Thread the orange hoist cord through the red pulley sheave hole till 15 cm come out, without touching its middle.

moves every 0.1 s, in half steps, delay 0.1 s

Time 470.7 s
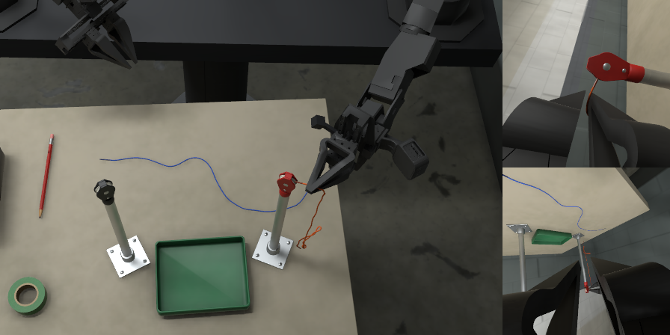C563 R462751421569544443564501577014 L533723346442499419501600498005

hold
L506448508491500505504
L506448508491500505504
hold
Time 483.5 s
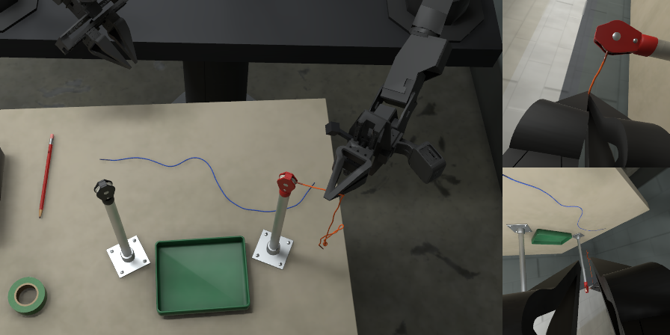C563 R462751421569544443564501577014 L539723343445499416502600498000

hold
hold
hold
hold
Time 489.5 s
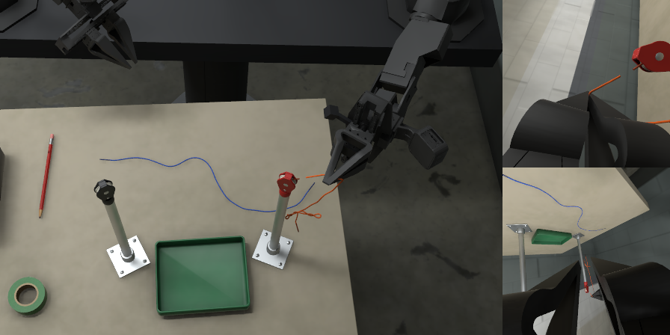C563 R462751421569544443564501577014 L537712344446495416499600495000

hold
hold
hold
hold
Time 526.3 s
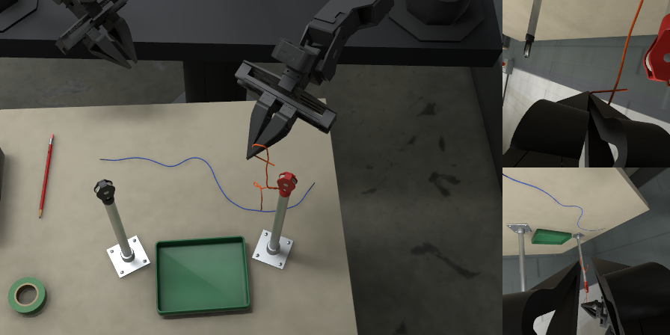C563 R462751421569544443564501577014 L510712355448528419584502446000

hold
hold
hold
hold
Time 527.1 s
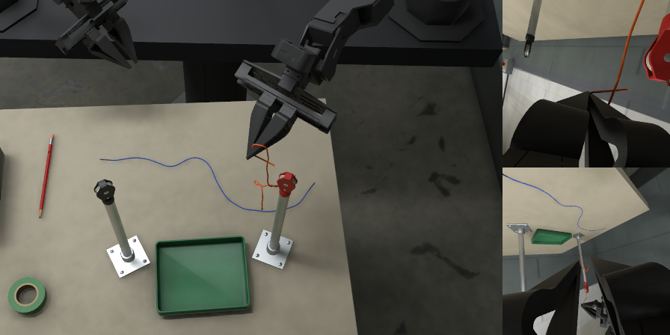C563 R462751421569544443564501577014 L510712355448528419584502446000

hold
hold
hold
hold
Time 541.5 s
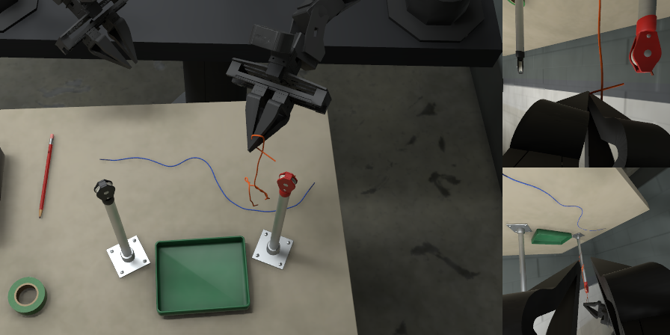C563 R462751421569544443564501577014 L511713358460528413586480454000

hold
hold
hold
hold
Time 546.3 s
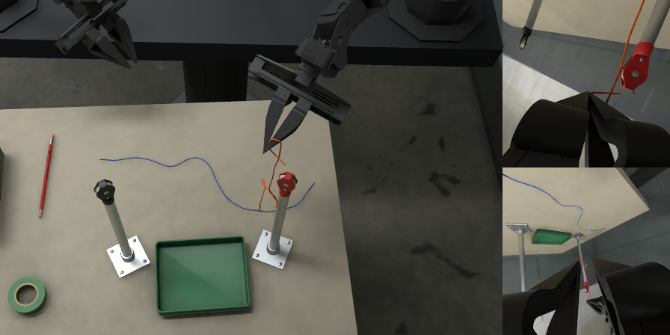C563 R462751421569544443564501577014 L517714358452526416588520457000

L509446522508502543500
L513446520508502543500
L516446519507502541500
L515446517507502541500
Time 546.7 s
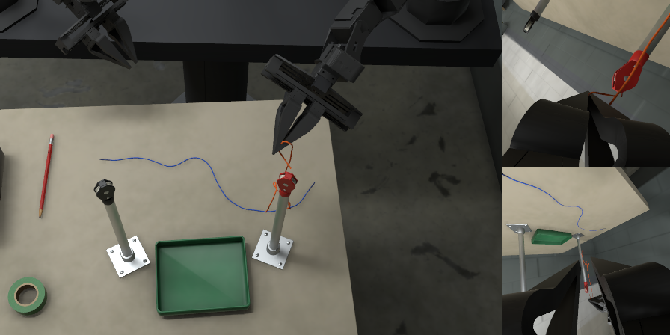C563 R462751421569544443564501577014 L521714357449524417583541461000

L514446515507500541500
L514446515508498543500
L516448514508498543500
L518448513507498541500
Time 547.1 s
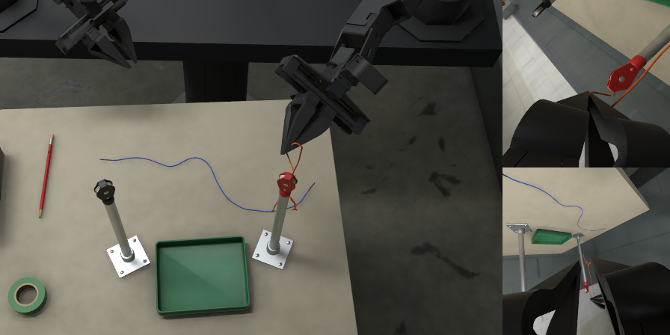C563 R462751421569544443564501577014 L524714357447521418573560468000

L519450511507498539500
L519450511507500539500
L520448508507500541500
L522448507507500539500
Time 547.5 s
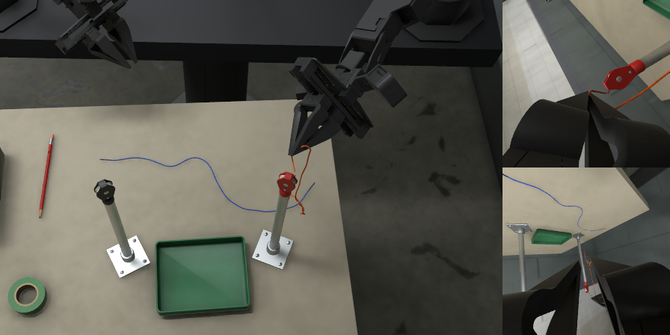C563 R462751421569544443564501577014 L526714356445518419560576476000

L523450506507500537500
L523452506507500535500
L523456506507498535500
L522458504507498535500
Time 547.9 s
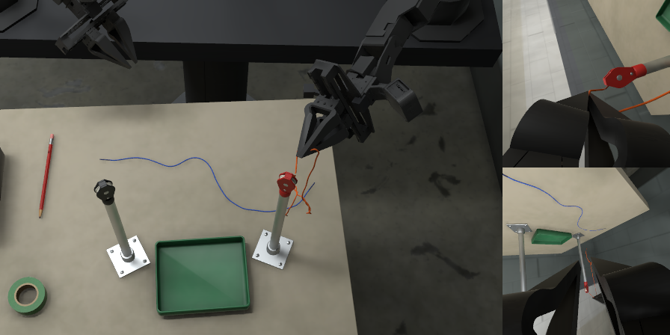C563 R462751421569544443564501577014 L529714355443515419545588485000

L524458503507498537500
L523460502509498540500
L524462499508498538500
L524464499508498538500
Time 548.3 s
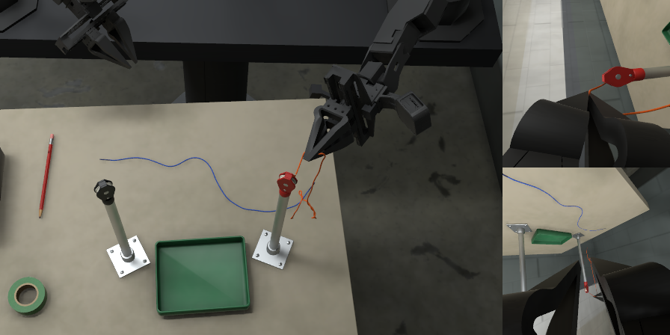C563 R462751421569544443564501577014 L532714354442511419527596494000

L521470498510498537500
L521474496510500537500
L519478497510500537500
L518482495510500537500
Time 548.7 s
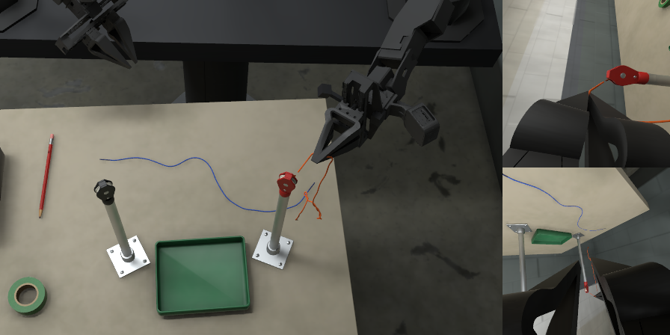C563 R462751421569544443564501577014 L535714353441507420508600503000

L519488493511498535500
L519492493512498532500
L521492492509498527500
L519490493506498521500
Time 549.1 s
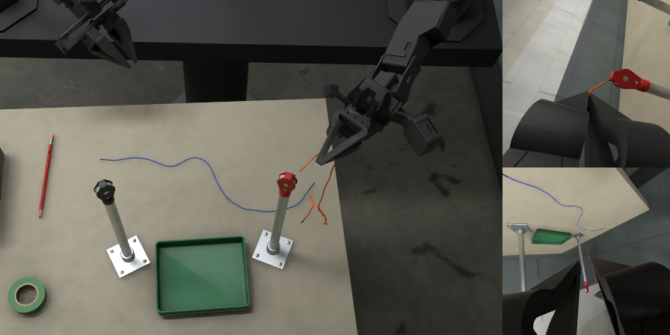C563 R462751421569544443564501577014 L536715353440503420491599511000

L518488491504498516500
hold
hold
hold
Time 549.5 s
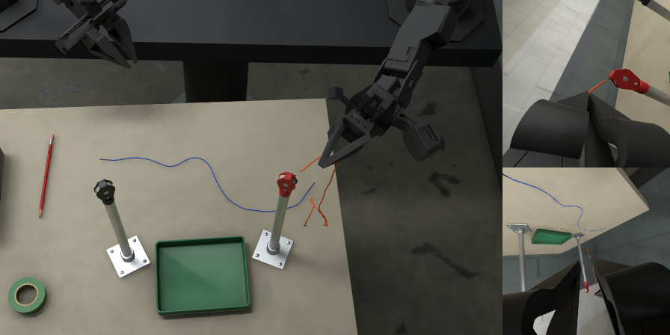C563 R462751421569544443564501577014 L536715352440503420485598514000

hold
hold
hold
hold
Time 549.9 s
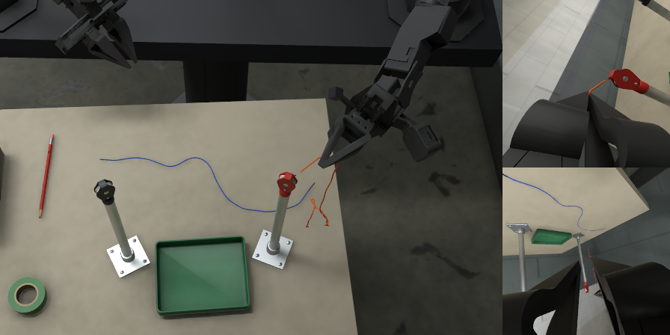C563 R462751421569544443564501577014 L536715352440502420485598514000

hold
hold
hold
hold
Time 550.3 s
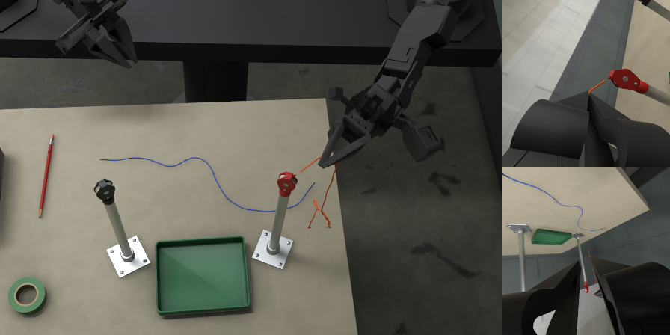C563 R462751421569544443564501577014 L536715352440503420485598514000

hold
L512482496
hold
hold
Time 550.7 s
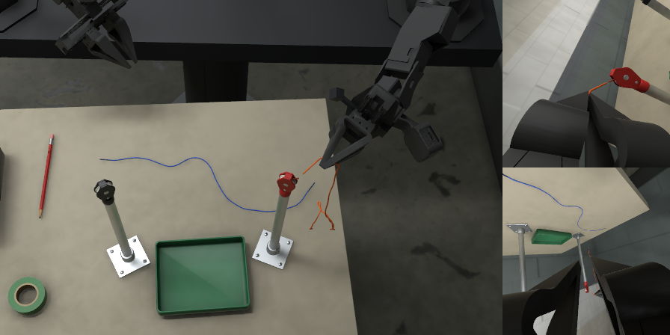C563 R462751421569544443564501577014 L537715352440503420485598514000

hold
hold
hold
hold
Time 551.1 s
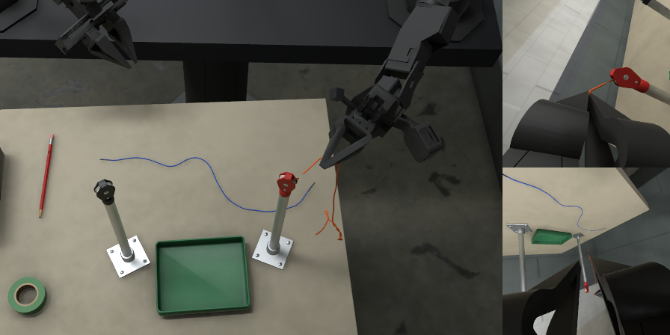C563 R462751421569544443564501577014 L537715352440503420485598514000

hold
hold
hold
hold
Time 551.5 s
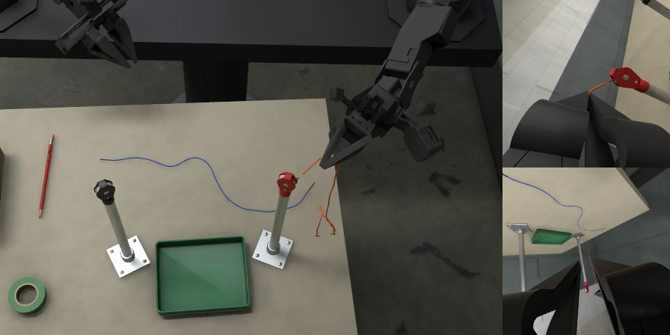C563 R462751421569544443564501577014 L537715352440503420485598514000

hold
hold
hold
hold
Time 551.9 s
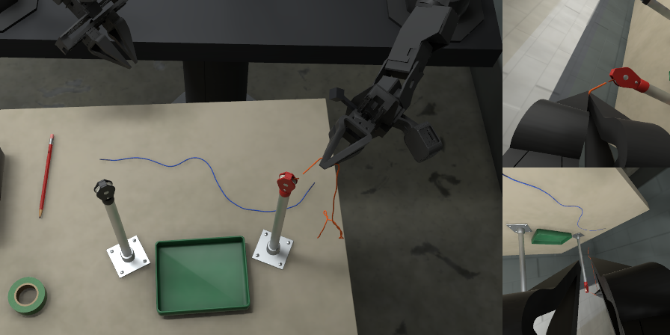C563 R462751421569544443564501577014 L537716352440503420485598514000

hold
hold
hold
hold
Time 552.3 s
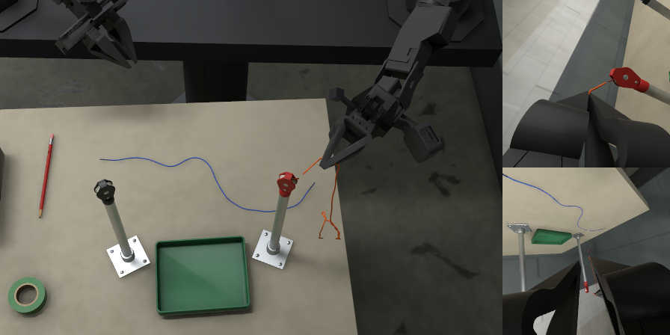C563 R462751421569544443564501577014 L537716352440503420485598514000

hold
hold
hold
hold
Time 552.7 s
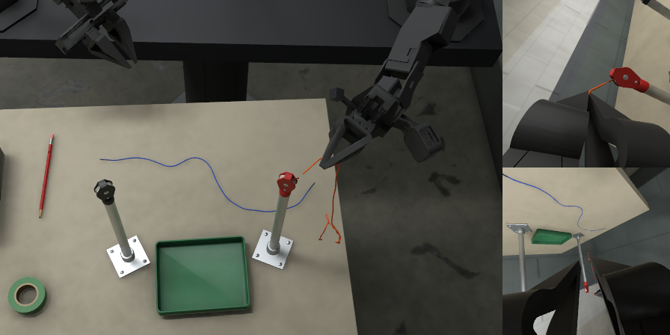C563 R462751421569544443564501577014 L537716352440503420485598514000

hold
hold
hold
hold
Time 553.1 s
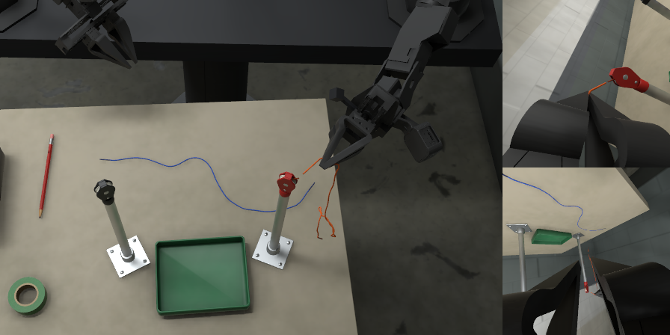C563 R462751421569544443564501577014 L537716352440503420485598514000

L511486495499498507500
L512490489504500512500
L515496486509500518500
L516500483512500523500
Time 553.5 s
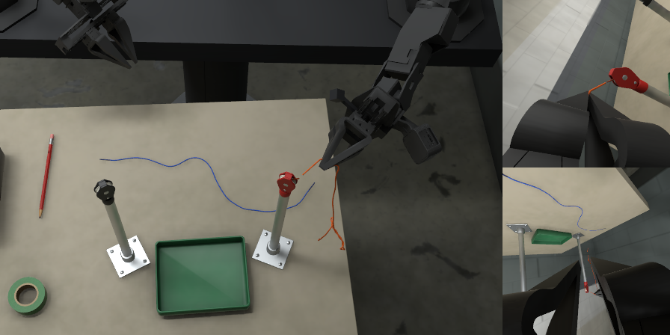C563 R462751421569544443564501577014 L537717352440503420481596518000

L515498481512500523500
L512500483513502525500
L509500482513502525500
L507502483513502525500
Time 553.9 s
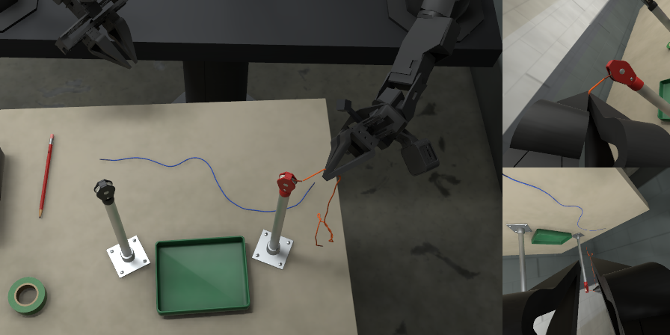C563 R462751421569544443564501577014 L539721349439504421469591529000

L503506485514502524500
L502512486514502524500
L500516487516502523500
L498520487517504525500
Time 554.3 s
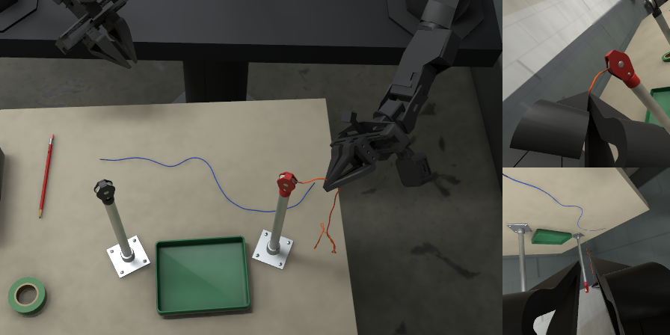C563 R462751421569544443564501577014 L539727347438506422458582539000

L495520491517504525500
L494520492517504525500
L490522494516504523500
L487524496519504524500
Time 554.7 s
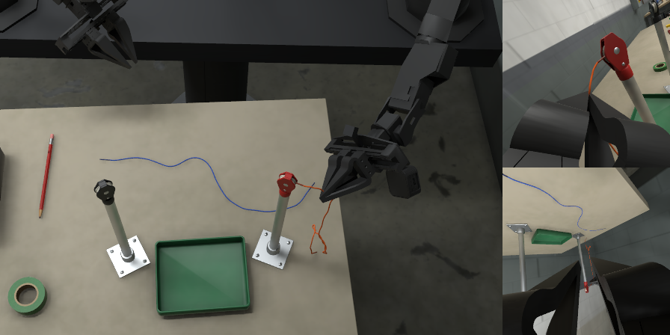C563 R462751421569544443564501577014 L538733346435508424449570550000

L486524498519504524500
L482522500519504524500
L477522503519504524500
L476524506519506524500
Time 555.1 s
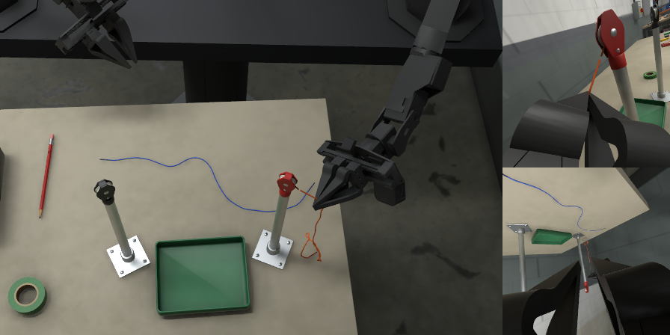C563 R462751421569544443564501577014 L536740347433510426442555560000

L479522504517504520500
L487516500514504518500
L493510499509502513500
L498504496505502511500
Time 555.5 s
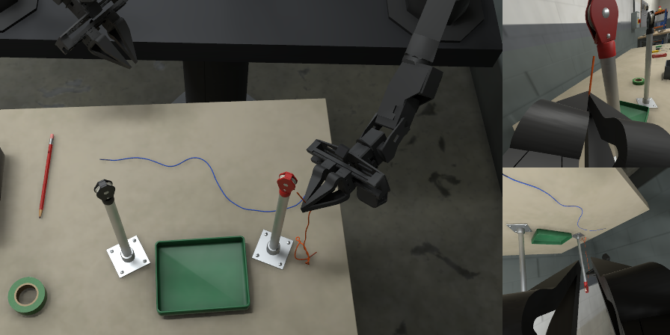C563 R462751421569544443564501577014 L532745348430510429439542567000

L502498495503500505500
hold
hold
hold
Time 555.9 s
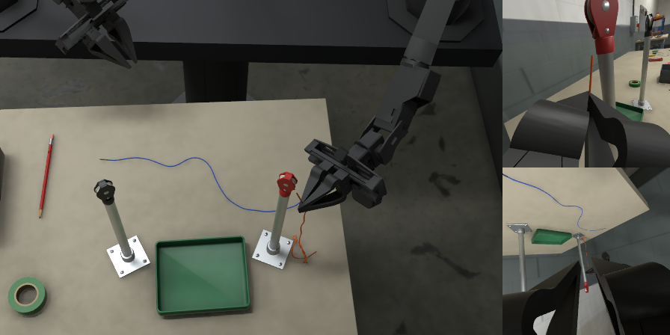C563 R462751421569544443564501577014 L532746348429510430438540568000

hold
hold
hold
hold
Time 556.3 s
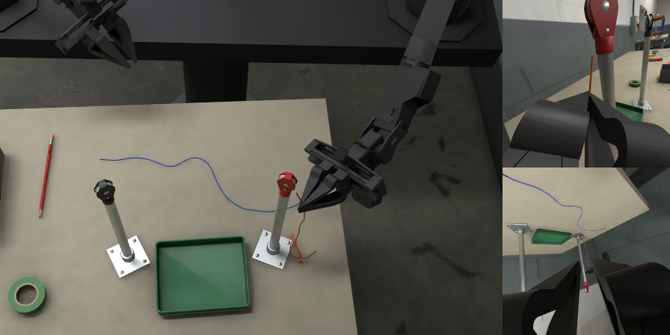C563 R462751421569544443564501577014 L531746348429510430438540568000

hold
hold
hold
hold
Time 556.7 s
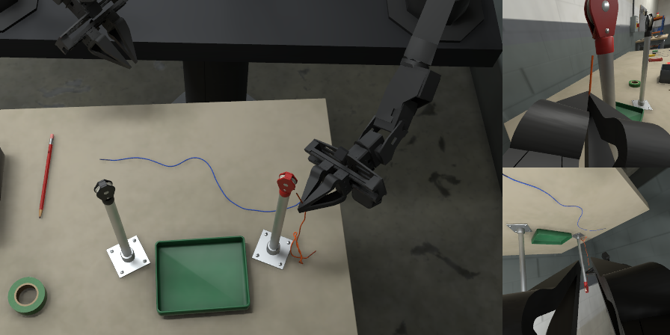C563 R462751421569544443564501577014 L531746348429510430438540568000

hold
hold
hold
hold
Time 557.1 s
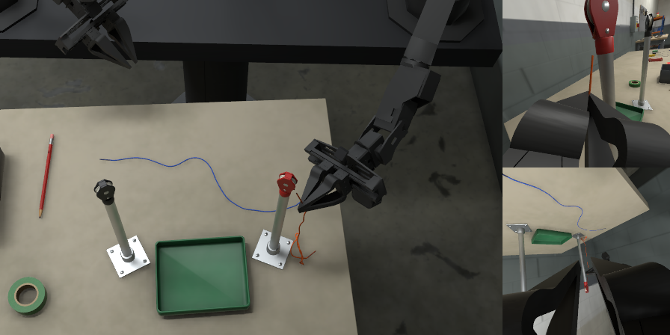C563 R462751421569544443564501577014 L531746348429510430438540568000

hold
hold
hold
hold
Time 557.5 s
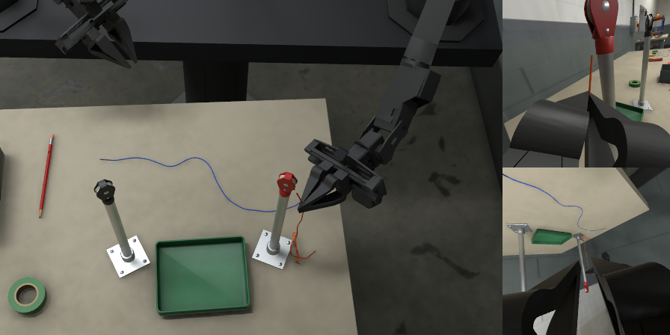C563 R462751421569544443564501577014 L531746348429510430438540568000

hold
hold
hold
hold
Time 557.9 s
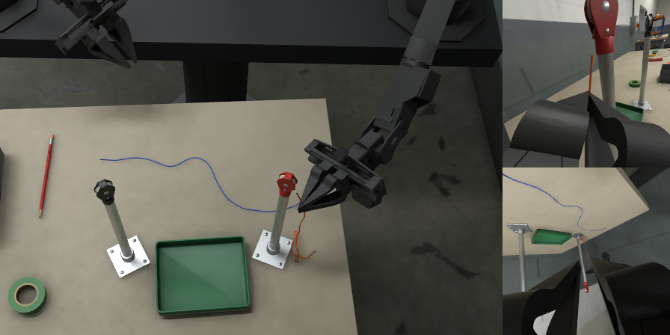C563 R462751421569544443564501577014 L531746348429510430438540568000

hold
hold
hold
hold
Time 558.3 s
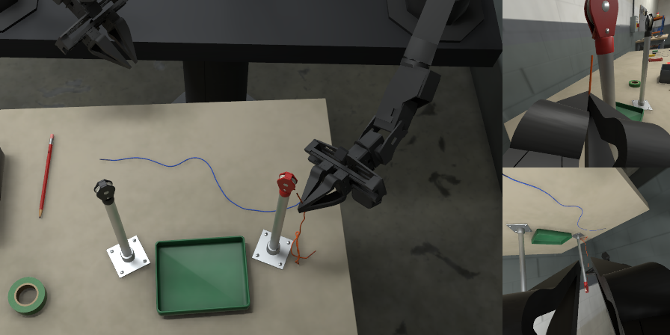C563 R462751421569544443564501577014 L531746348429510430438540568000

hold
hold
hold
hold
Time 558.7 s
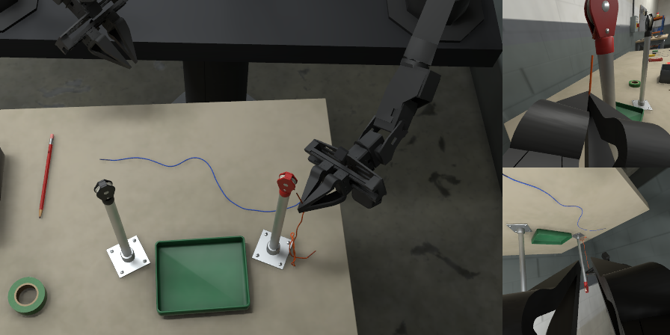C563 R462751421569544443564501577014 L531746348429510430438540568000

hold
hold
hold
hold
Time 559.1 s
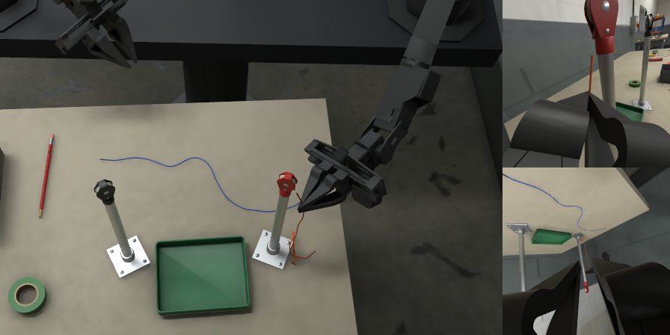C563 R462751421569544443564501577014 L531746348429510430438540568000

hold
hold
hold
hold
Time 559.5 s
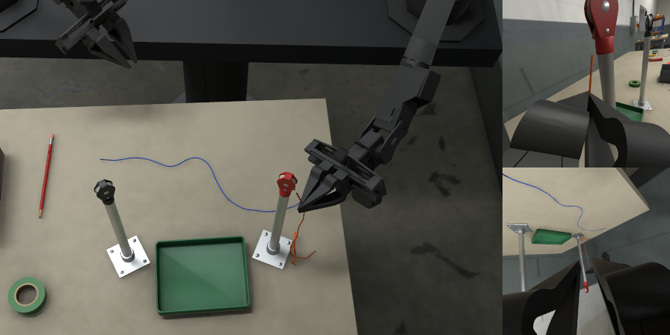C563 R462751421569544443564501577014 L531746348429510430438540568000

hold
hold
hold
hold
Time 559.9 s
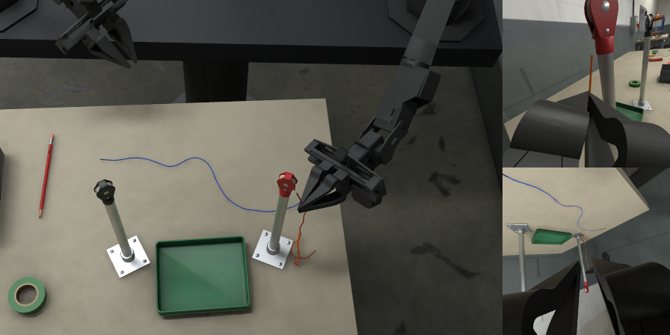C563 R462751421569544443564501577014 L531746348429510430438540568000

hold
hold
hold
hold
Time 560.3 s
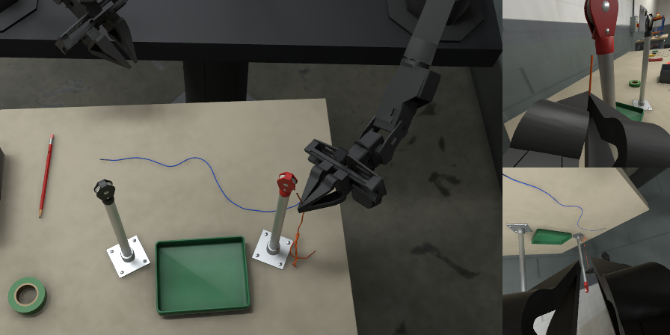C563 R462751421569544443564501577014 L531746348429510430438540568000

hold
hold
hold
hold
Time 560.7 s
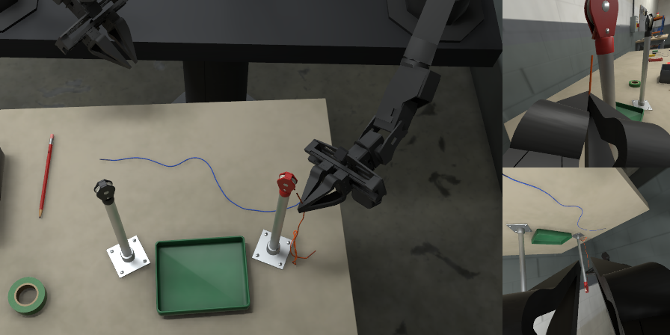C563 R462751421569544443564501577014 L531746348429510430438540568000

hold
hold
hold
hold
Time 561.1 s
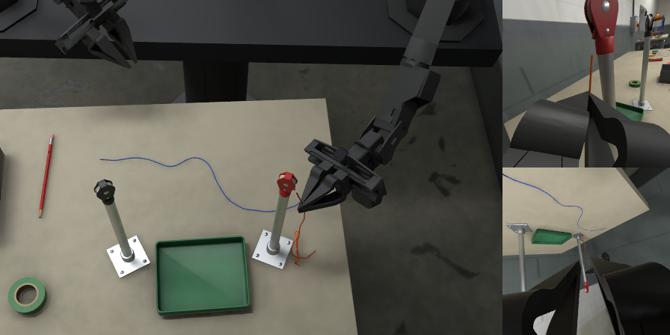C563 R462751421569544443564501577014 L531746348429510430438540568000

hold
hold
hold
hold
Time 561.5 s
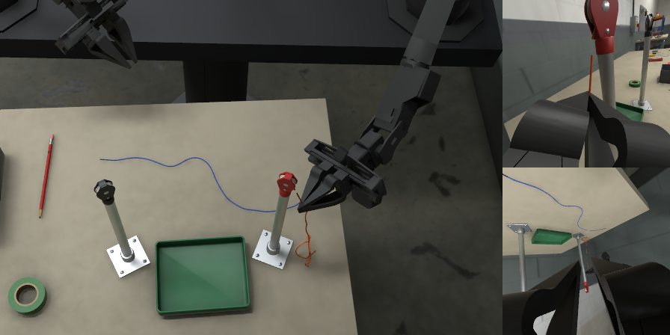C563 R462751421569544443564501577014 L531746348429510430438540568000

hold
hold
hold
hold
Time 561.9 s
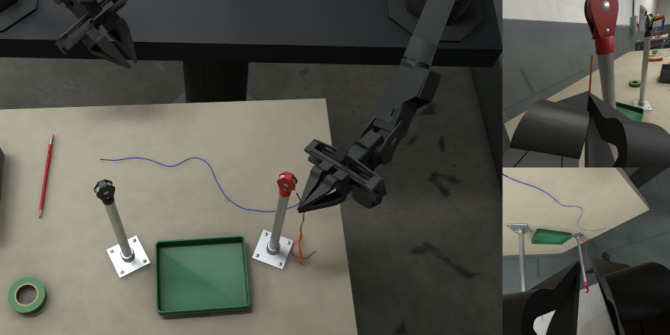C563 R462751421569544443564501577014 L531746348429510430438540568000

hold
hold
hold
hold
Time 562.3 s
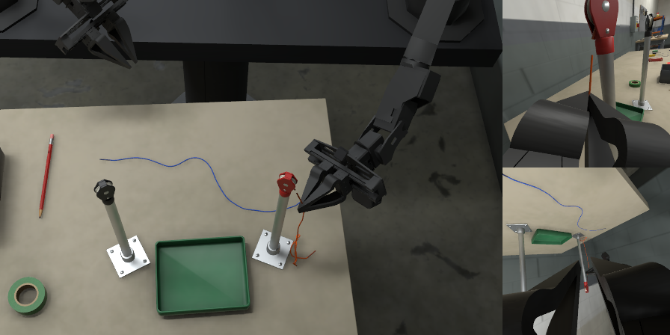C563 R462751421569544443564501577014 L531746348429510430438540568000

hold
hold
hold
hold
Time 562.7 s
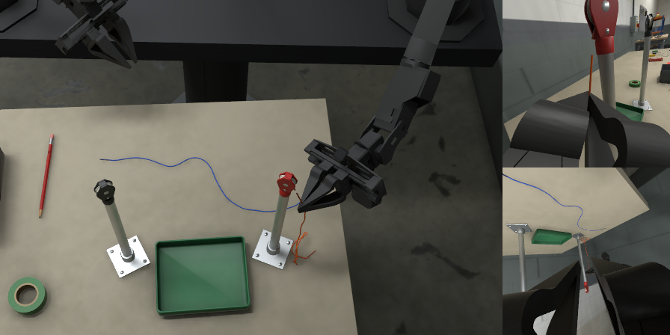C563 R462751421569544443564501577014 L531746348429510430438540568000

hold
hold
hold
hold
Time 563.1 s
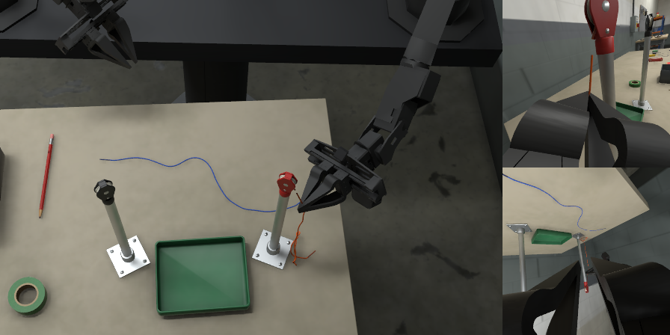C563 R462751421569544443564501577014 L531746348429510430438540568000

hold
hold
hold
hold
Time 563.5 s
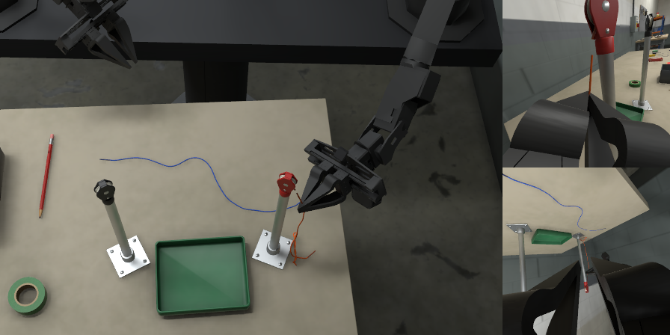C563 R462751421569544443564501577014 L531746348429510430438540568000

hold
hold
hold
hold
